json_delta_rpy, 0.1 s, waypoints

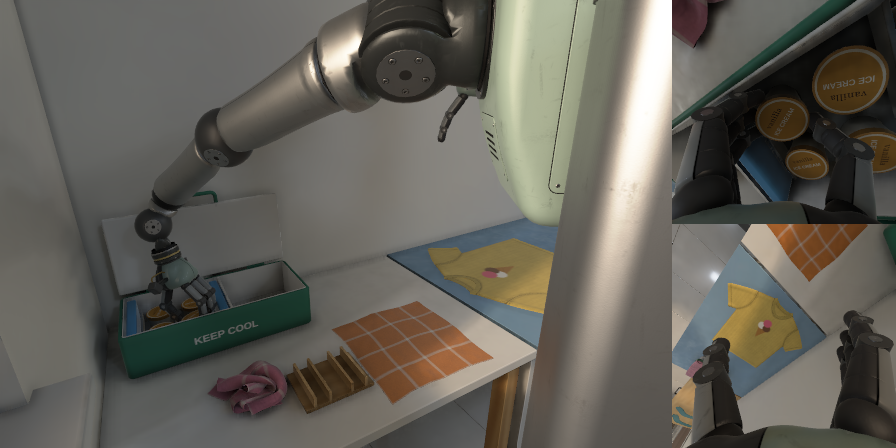R 551 103 460, 0 0 -100, 0 100 0, 126, tips 0 -75 145, 23 74 147, 0 74 147, -23 74 147. L 255 733 77, -3 -26 -96, -9 96 -26, 55, tips 0 36 145, 23 -30 146, 0 -37 147, -23 -30 146. Base. Camera -415 216 573, 92 22 -34, 22 -97 -3

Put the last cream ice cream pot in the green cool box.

{"right": {"position": {"x": -0.3, "y": -0.5, "z": 0.2}, "rotation": {"roll": 0.0, "pitch": -0.1, "yaw": 0.0}}, "left": {"position": {"x": 0.0, "y": 0.0, "z": -6.0}, "rotation": {"roll": 2.2, "pitch": 0.1, "yaw": 0.0}, "grip": 0.32, "thumb": {"thumb_x": 0.0, "thumb_y": -9.3, "thumb_z": -1.8}, "index": {"index_x": 0.0, "index_y": 2.8, "index_z": -0.4}, "middle": {"middle_x": 0.0, "middle_y": 8.4, "middle_z": -1.0}, "ring": {"ring_x": 0.0, "ring_y": 2.1, "ring_z": -1.1}}, "base": {"forward": -0.2, "left": 0.0, "turn_left": 0.0}}
